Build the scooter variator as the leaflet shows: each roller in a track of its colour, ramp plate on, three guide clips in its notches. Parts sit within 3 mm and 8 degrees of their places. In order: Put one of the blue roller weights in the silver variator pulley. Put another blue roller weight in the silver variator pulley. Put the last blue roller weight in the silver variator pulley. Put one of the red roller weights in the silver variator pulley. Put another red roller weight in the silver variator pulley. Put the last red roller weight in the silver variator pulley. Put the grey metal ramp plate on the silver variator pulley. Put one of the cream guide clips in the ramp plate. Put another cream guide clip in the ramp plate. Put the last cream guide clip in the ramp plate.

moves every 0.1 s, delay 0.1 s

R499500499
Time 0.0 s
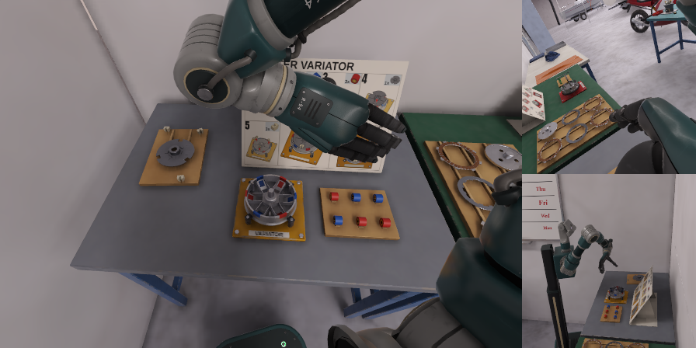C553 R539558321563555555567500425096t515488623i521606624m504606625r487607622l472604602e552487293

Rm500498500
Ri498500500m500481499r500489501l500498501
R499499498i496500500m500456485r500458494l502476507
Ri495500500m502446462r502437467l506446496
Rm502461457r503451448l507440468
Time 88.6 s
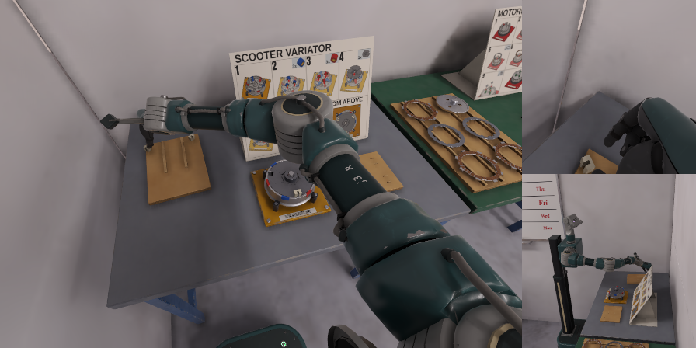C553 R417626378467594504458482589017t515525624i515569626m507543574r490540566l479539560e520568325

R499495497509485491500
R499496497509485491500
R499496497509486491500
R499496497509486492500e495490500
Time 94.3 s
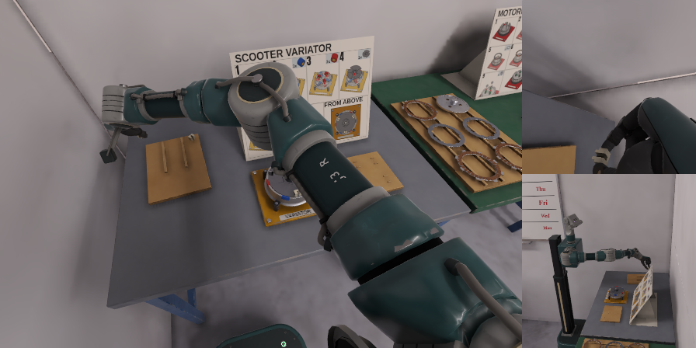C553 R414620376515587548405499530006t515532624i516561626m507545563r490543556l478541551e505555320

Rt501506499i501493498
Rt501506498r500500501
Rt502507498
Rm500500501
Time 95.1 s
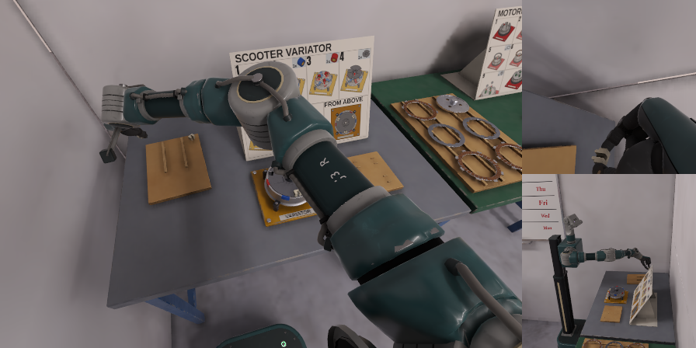C553 R415620376515587547405500531006t516531624i516561625m507545564r490543557l478541551e506555321

R536491486500517500500t500505498i500495498m500500501r500499501e528499511
R542492486500520500500e532505511
R543491486500521500500t501506499i501494499m499500502l501499501
R542490485500521499500t501510497i502490497m499500500l501500500
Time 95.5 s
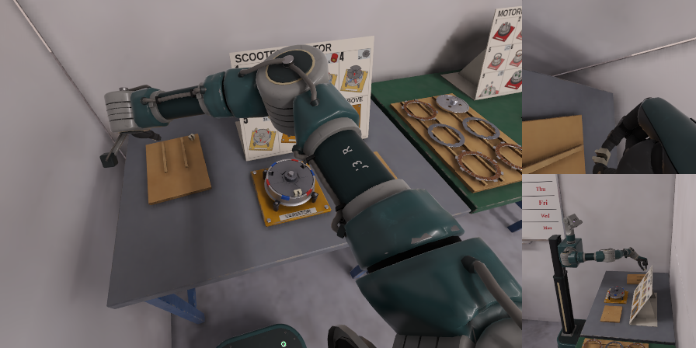C553 R428616371525587543414499551006t515531624i515561625m507545564r490542557l478541552e516551325

R542490485500521499500t501512497i502487496m500500499r499500499
R542492485500521499500t501510497i502489496l500501499
R543493486499521499500m500500499r500501499
R542494485499521499500t501509498i501490497m500500499r500501499e516491502
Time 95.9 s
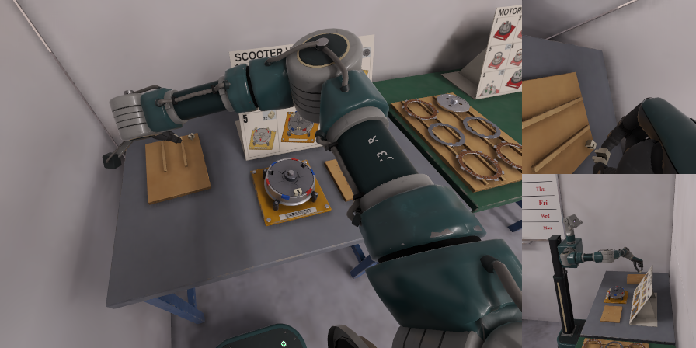C553 R446612365536587535432499574005t516532624i516560625m507545564r490542557l478541552e526547327

R542495485499521499500
R542496485500520499500
R543498485500520499500i501491498e518494501
R543498486500521499500t501508498i501492498e517491500
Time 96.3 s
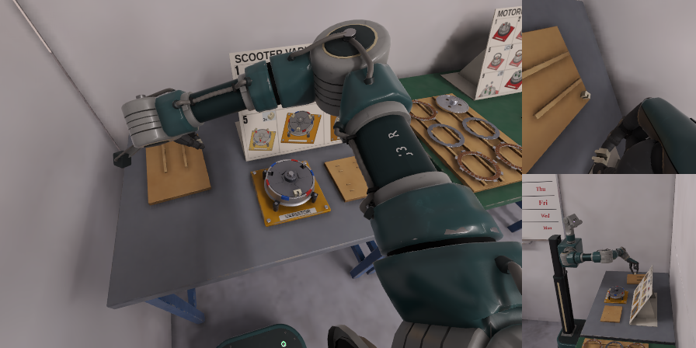C553 R463611359544587523456499590006t515532624i516560625m507545563r490543556l478542551e533545328

R543499486499521499500t501506498i501493498e517494500
R542501485499521499500t500504499i501495498m500500501r500499501e519499500
R543501486499521499500t500503499i501496499m500500502r500499502l501499501
R543502486499521499500m500499503r500499503l501499502e521496499
